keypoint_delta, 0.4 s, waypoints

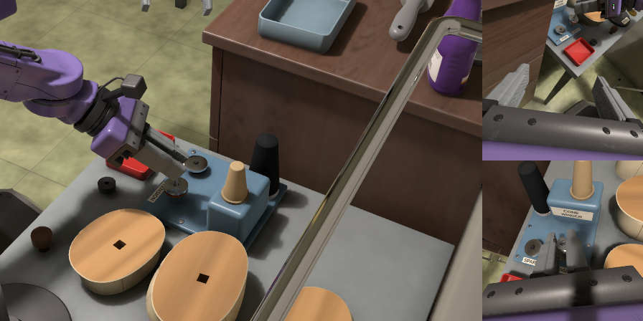R -52 751 787, 79 61 -6, -7 0 -100, 16. L -69 679 1100, 8 56 -82, -97 -14 -20, 94. Camera 838, 4 68 73, 100 -6 0

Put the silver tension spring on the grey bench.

R458501520496503452491503484 L500500500
